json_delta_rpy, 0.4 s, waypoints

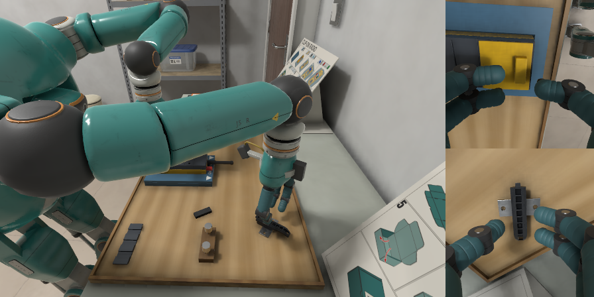R 635 -171 63, 0 0 -100, 54 84 0, 28, tips 0 -23 145, 12 22 147, -12 22 147. L 357 19 84, 0 0 -100, -100 0 0, 25, tips 0 21 129, 12 -20 131, -12 -20 130. Base. Camera 553 -517 430, -4 84 -54, 100 4 -2

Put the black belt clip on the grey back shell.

{"right": {"position": {"x": -1.1, "y": -0.3, "z": -10.1}, "rotation": {"roll": 0.0, "pitch": 0.1, "yaw": 0.0}, "thumb": {"thumb_x": 0.0, "thumb_y": 0.1, "thumb_z": 0.1}, "index": {"index_x": 0.0, "index_y": 0.4, "index_z": 0.1}, "middle": {"middle_x": 0.0, "middle_y": 0.5, "middle_z": 0.2}}, "left": {"position": {"x": 4.4, "y": 9.8, "z": 3.2}, "rotation": {"roll": -0.2, "pitch": 0.8, "yaw": -0.1}, "thumb": {"thumb_x": 0.0, "thumb_y": 0.0, "thumb_z": 0.2}, "index": {"index_x": 0.0, "index_y": -0.4, "index_z": 0.0}, "middle": {"middle_x": 0.0, "middle_y": -0.4, "middle_z": 0.0}}, "base": {"forward": -0.6, "left": 0.3, "turn_left": 0.0}}
